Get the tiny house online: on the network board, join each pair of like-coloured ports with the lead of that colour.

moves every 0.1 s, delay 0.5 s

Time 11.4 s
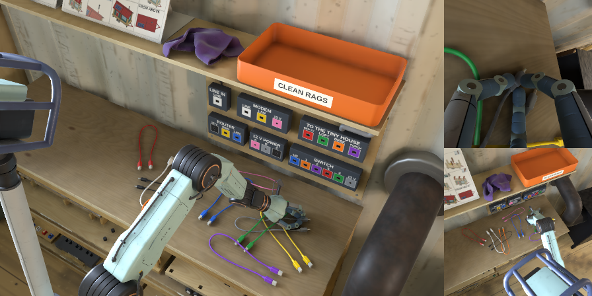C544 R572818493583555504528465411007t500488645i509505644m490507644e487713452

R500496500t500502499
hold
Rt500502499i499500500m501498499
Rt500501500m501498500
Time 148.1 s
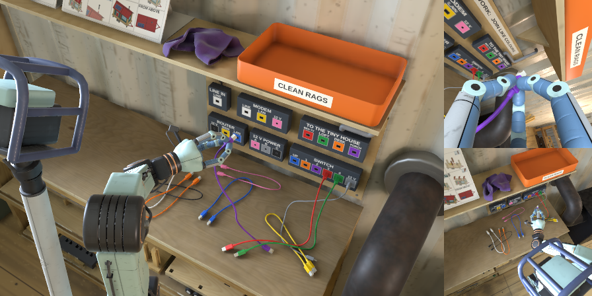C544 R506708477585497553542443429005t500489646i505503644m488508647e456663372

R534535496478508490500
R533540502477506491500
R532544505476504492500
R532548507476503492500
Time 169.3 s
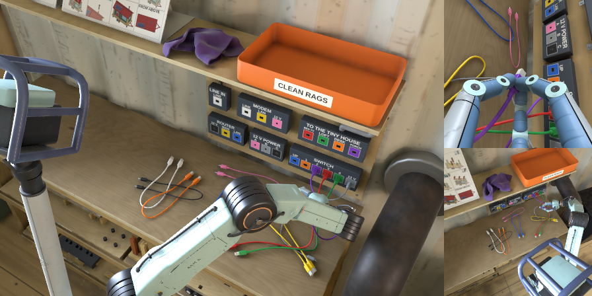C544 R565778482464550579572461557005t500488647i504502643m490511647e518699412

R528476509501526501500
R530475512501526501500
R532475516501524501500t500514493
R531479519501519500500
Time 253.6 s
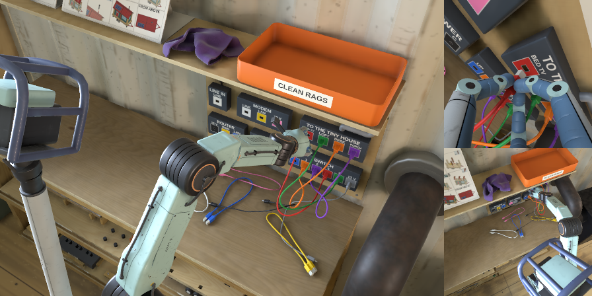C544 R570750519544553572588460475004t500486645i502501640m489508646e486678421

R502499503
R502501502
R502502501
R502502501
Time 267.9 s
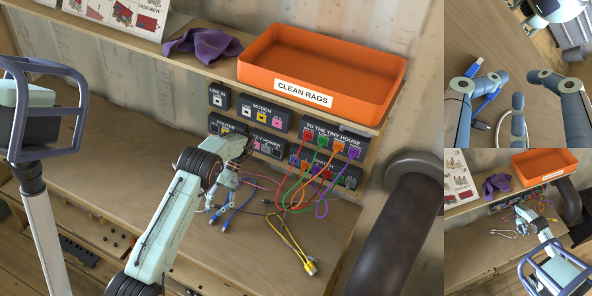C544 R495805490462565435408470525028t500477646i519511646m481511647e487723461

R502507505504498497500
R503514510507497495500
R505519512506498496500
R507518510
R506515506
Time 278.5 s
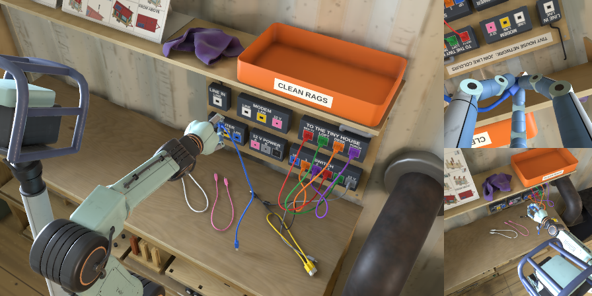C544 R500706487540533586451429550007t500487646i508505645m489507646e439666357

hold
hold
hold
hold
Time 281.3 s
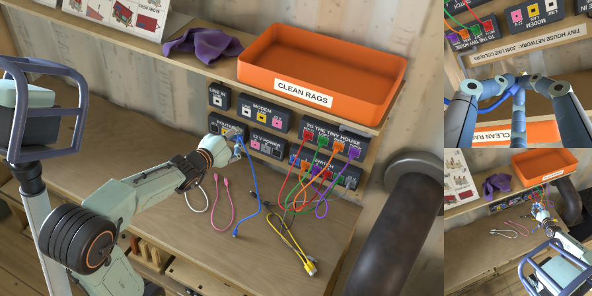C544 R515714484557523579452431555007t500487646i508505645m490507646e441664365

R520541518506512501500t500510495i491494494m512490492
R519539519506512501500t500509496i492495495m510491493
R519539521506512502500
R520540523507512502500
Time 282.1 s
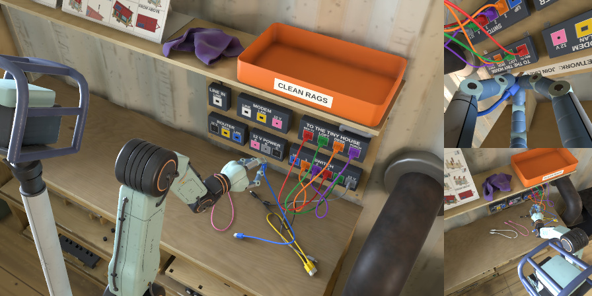C544 R535751493577514562472420553007t500487646i508505645m490507646e465668410

R524542527506510501500
R525531531504508501500
R524517532503506501500
R520505531502503501500
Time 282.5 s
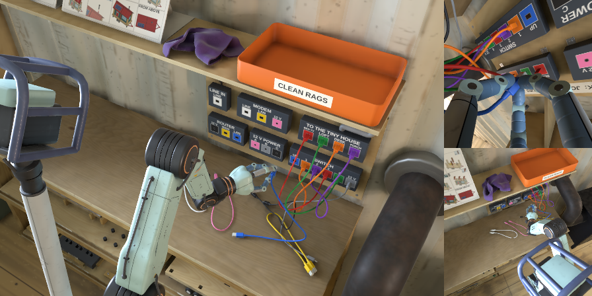C544 R544770503588510547484414549007t500487646i508504645m490507646e475683436

R516499526501501501500
R511498520
R506498511t500510495i491494494m512490492
R502499503t500508496i493496495m509492494
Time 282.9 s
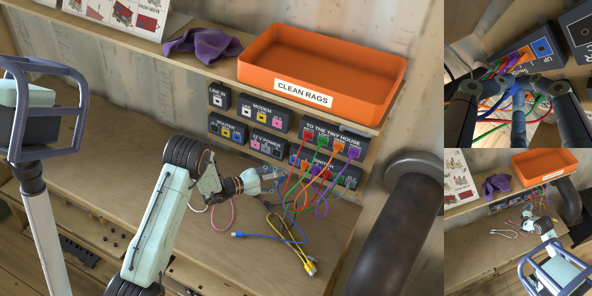C544 R555787515593509535492410544007t500487646i508504645m490507646e481704454

hold
hold
Ri493496496
R501500502
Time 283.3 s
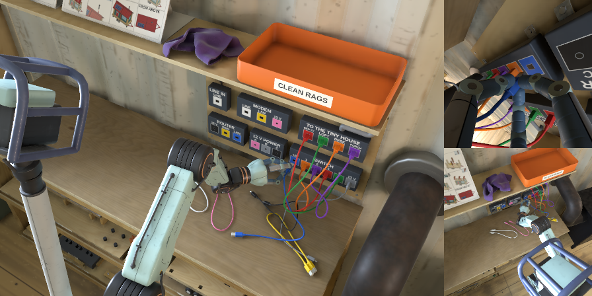C544 R561787525594509533493410542007t500487646i508504645m490507646e483711458

R502500506501498500500t500507497i495496497m508492495
R503501508t500506497
R503500506i495497497m507493495
R502499503
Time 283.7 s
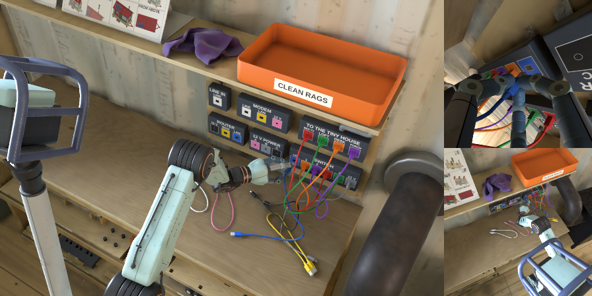C544 R561787525594509533493410542007t500487646i508505645m489507646e483711458

R502499501m507493496
R503499500i496497497
hold
R502500501
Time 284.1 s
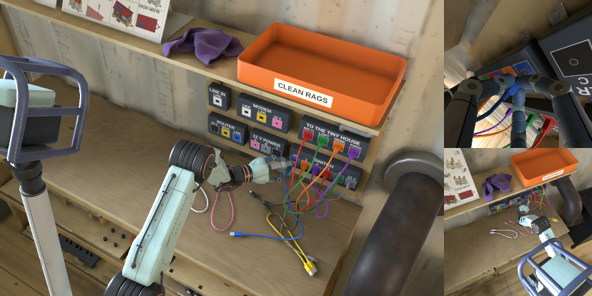C544 R562787528593508535493409542007t500486646i508504645m489507646e484712458

hold
R501500501
R501500502
R501500502
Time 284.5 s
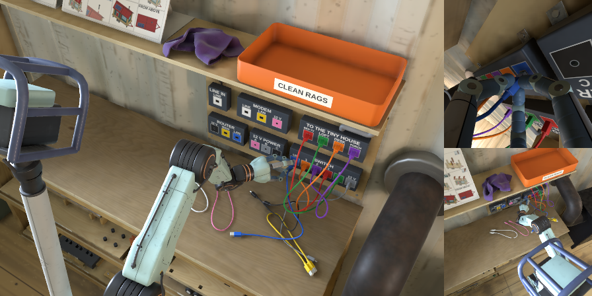C544 R563786528593508535493409542008t500486646i508504645m489507646e484713458

R502500502
R501500502
Rt500508496i494498497m509493494
Rt500509496i493497497m510492494
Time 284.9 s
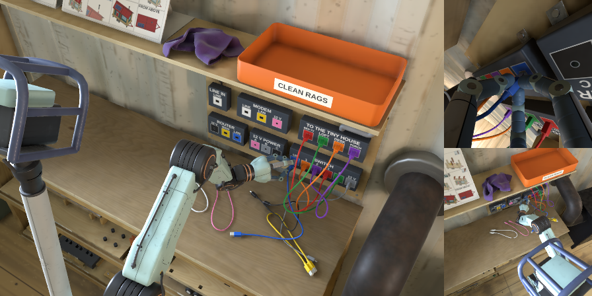C544 R564786528593508535493409542008t500486646i508504644m489507646e485713458

Ri493497496m511492493
Rt500510496
R501500501t500512494i490495494m513491492
R500500501500500501500
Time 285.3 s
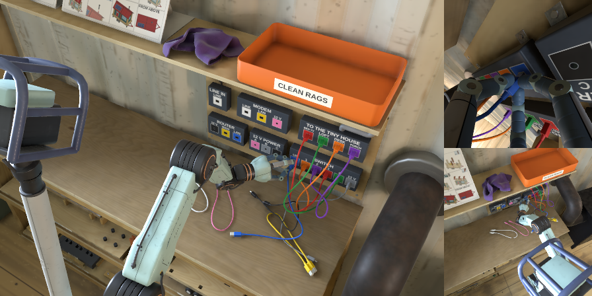C544 R564786529593508535493409542008t500486646i508504644m489507646e485713458

R500500502499500502500m513490491
R500500502499500502500
R500499502
R501499502500500501500
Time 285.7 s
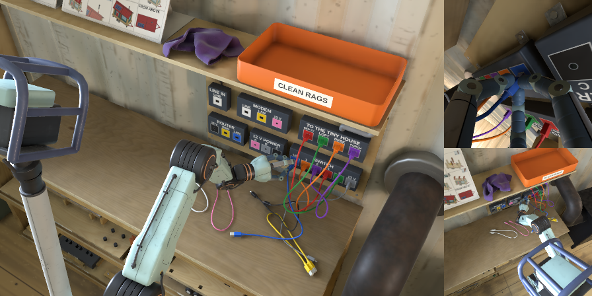C544 R564786529593508535493409542007t500486646i508504644m489507646e485713458

R502498502
hold
R503499501
R503501501
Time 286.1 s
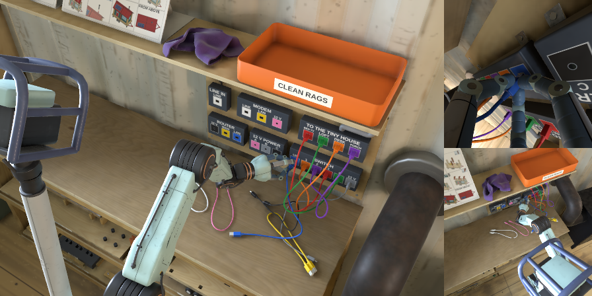C544 R564786529593511534495410542007t500487646i507504644m490507646e484712458

R503501502
R502501502
R501501502
R501500502
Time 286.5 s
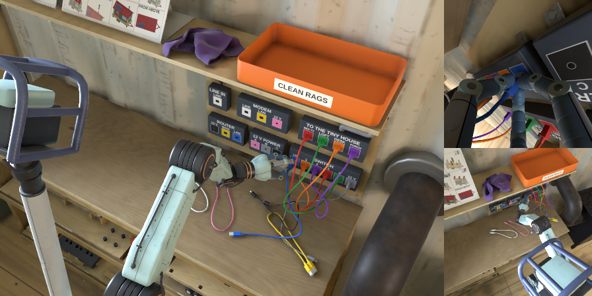C544 R564786529593512534496410543006t500486646i507504644m490507645e484712458

R502499502
hold
hold
R502500503501501500500t500513493i489494493m513489491
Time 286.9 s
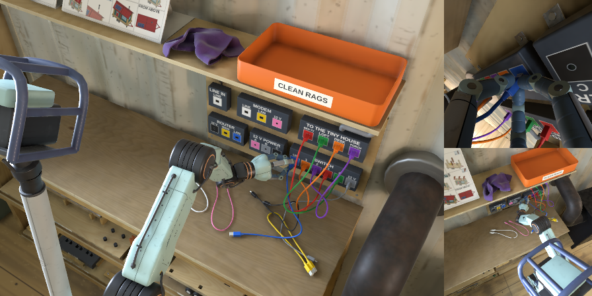C544 R564786529593511534495410542007t500487646i507504644m490507645e484712458

R502501504501502501500m514489491
R503501505501501501500
R504500506
Rt500514493
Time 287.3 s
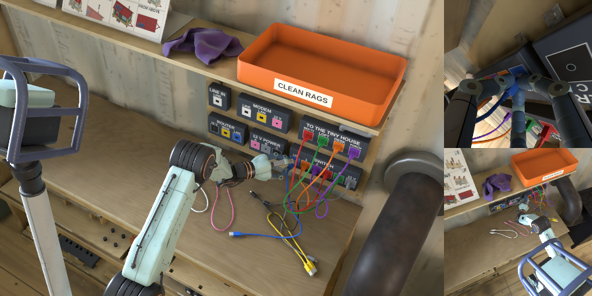C544 R564786530593512534496410542006t500487646i507504644m490507645e484712458

hold
hold
R502500502t500507497i495498497m508494496
R501500501t500499500i501500500m501500500
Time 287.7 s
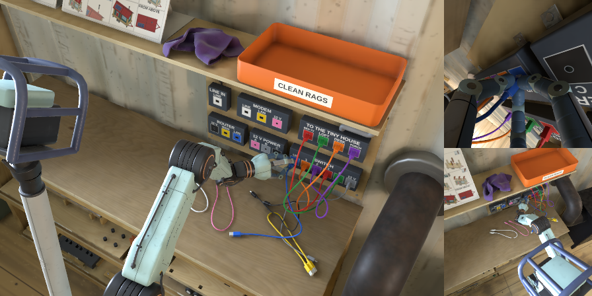C544 R564786530594512533497409541006t500487646i507504644m489506645e484713458

R501499500t500498500i502501500m498501500
R501500499500499500500t500497500i504502500m497502500
R501500497501494499500i503502500
R501501495502488499500m498501500
R500501493503484499500i503502501m498500500
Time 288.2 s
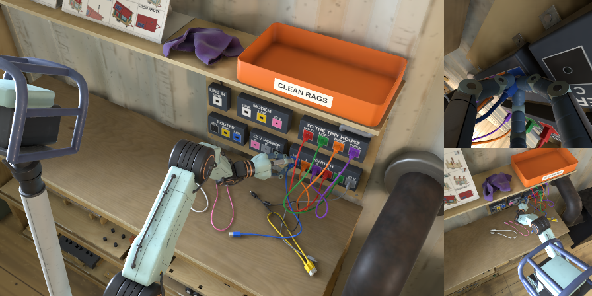C544 R564786531594512533497409541006t500486646i506503644m489506646e484713458

R500501491503484498500t500499500i505503502m498501500
R499502491503484498500i505503502
R499502491503484498500i504503502m498501501
R499502490502484499500t500499501i503502502
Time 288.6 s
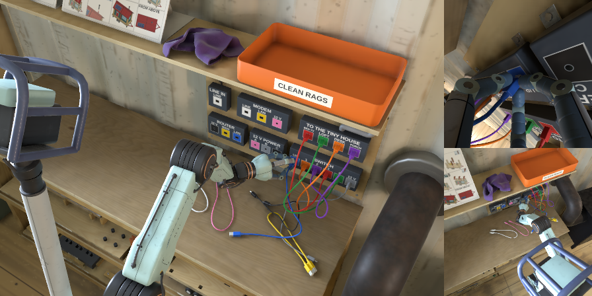C544 R564786530592511539494409540012t500483646i509505643m487508646e485712458

R499502490502484499500i502502501
R500501492503484498500
R500502494503485498500
R500501497502490499500
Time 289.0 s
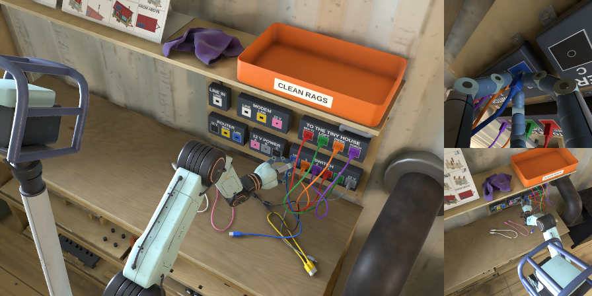C544 R563787527580506560482407533018t500482646i514507645m485509646e490709452

hold
hold
hold
R500499499t500506500i496498500m504498500
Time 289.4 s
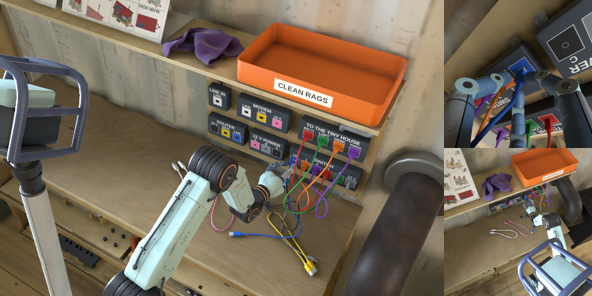C544 R563787523564502577473407525021t500481647i516509646m484509646e498708447

R499498499
R499498499t500506500i496497500m504497500
Rt500506500i496497500m504497500
Rt500506500i496497500m504497500
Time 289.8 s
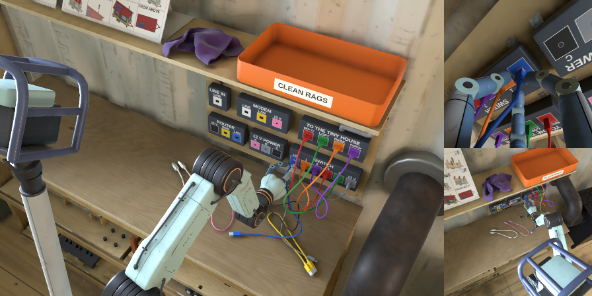C544 R563788523559501581471407522021t500481647i516509646m484509646e501709445

Rt500506500i496498500m505498500
R500500501t500501499i495498500m505498500
R501500501i499500500m505497500
R501500502t500512494i488493492m512493492
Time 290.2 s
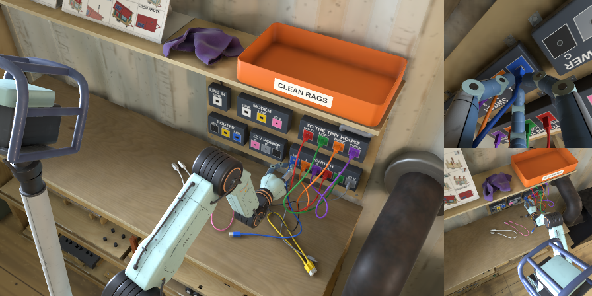C544 R562787523559501581471407522011t500487647i512507647m487507647e501708445

R502500503t500522488i476487482m523487482
R503500505t500529481i468482471m531483471
R505500507i468481472
R506500508t500526482m531481472
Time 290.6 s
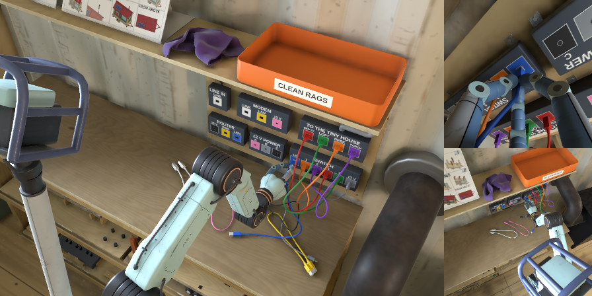C544 R562787523559501581471407522004t500491647i509505647m491505647e501708445

R507500510
R508500511t500525483
R508500512
R510499514
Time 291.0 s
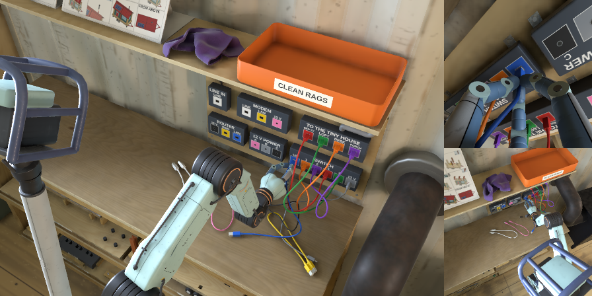C544 R562787523559501581471407522002t500494646i509506647m492506647e501709445

R511499515
R511499515
hold
hold
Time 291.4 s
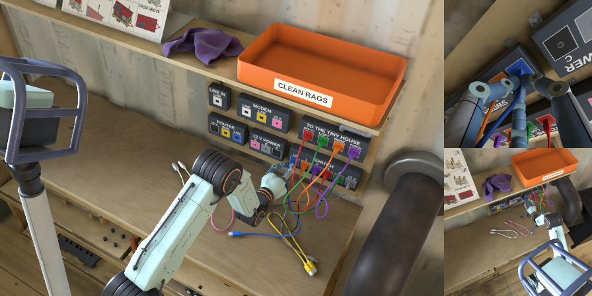C544 R563787524559501581471407522002t500494646i509505647m492507646e501709445

R505499507t500522485i471484476m526483478
R501499500500500500500t500507494i485493489m512492490
R500499498t500489500i504503498m494502499
R498499496t500483501i510508500m487507501
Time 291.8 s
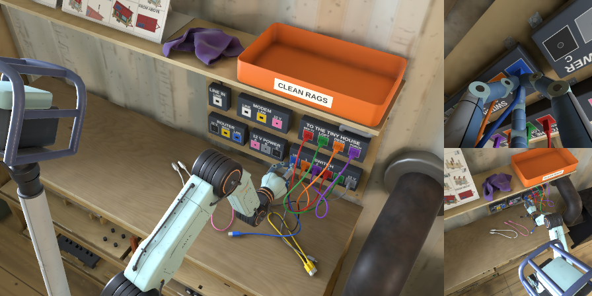C544 R563787524559501581471407522001t500494646i510504647m493506646e501710446

R492498489t500482502i512509501m485508502
R485497484t500490501i510506502m489506502
R479498481502503502500t500497500i504502501m496502501
R475498480505506503500t500501500
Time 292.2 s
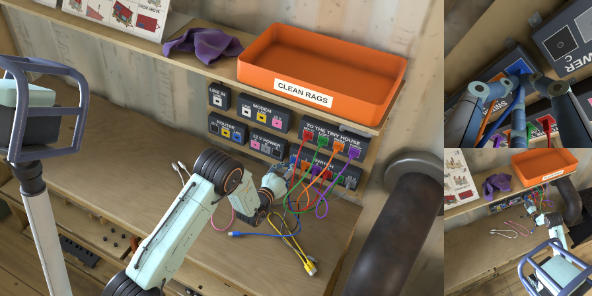C544 R563787524558501582471407521002t500493645i510504646m492505645e501709445

R478500486510511506500
R483501494514516509500
R486502499515519510500
R487503500516520510500
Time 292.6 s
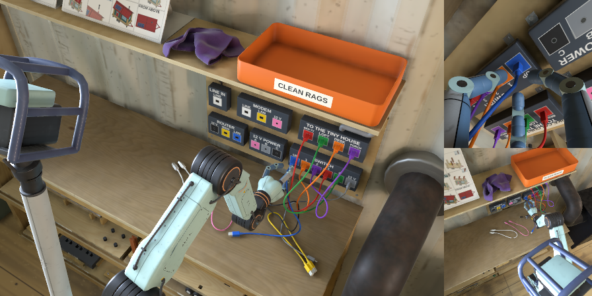C544 R559786519559501581472407521033t500475647i521512647m479512647e500706444

R488503501516520510500
R489503502516520510500
R490502503516520510500
R491502504516520510500
